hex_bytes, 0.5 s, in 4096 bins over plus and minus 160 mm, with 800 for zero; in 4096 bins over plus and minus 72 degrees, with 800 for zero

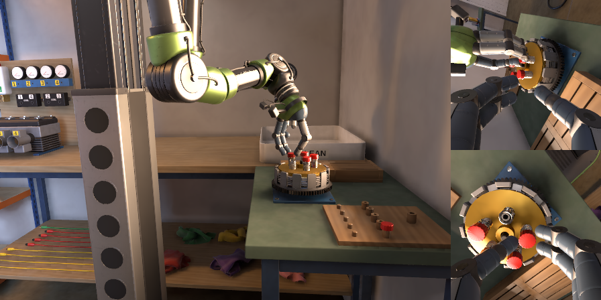R 182 193 905, 0 100 0, -68 0 73, 20, tips 0 -18 145, 12 20 147, -12 20 147. L 196 151 1031, -2 48 -88, -14 87 48, 20, tips 0 19 146, 12 -18 146, -12 -18 147. Base. Camera 1167, -1 20 98, 100 3 0

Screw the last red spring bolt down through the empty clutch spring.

94A4C27487E47FA75BB9D8007CB80E8008138008008138007FF8037FC800800800D68800800800800800800800800800800800800
